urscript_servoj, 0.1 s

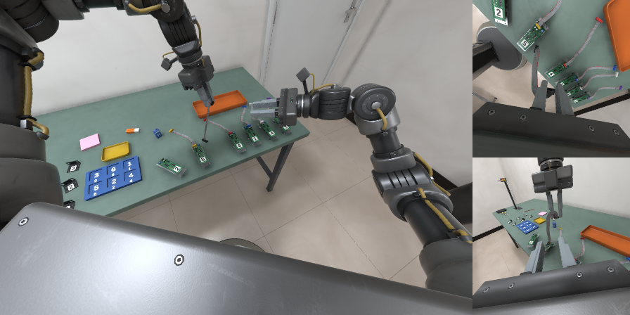R joints 56 20 -36 103 -65 3 -120, 530 33 258, 5 96 -27, 100 -3 9, 29. L joints 118 30 -111 93 -70 30 54, 562 197 244, 0 -23 -97, 98 -20 5, 17. Torso joints 670. Camera 121 14 575, 56 11 -82, 19 -98 0
servoj([0.9817, 0.3563, -0.6199, 1.7980, -1.1324, 0.0594, -2.0948]) # right
rq_move(189) # right
servoj([2.0656, 0.5217, -1.9312, 1.6190, -1.2232, 0.5267, 0.9378]) # left
rq_move(216) # left
set_torso([0.670])

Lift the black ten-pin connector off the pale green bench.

servoj([1.0446, 0.2374, -0.6810, 1.5942, -1.1141, 0.0838, -2.1235]) # right
rq_move(193) # right
servoj([2.0498, 0.5345, -1.8958, 1.6201, -1.2320, 0.5267, 1.0779]) # left
rq_move(255) # left
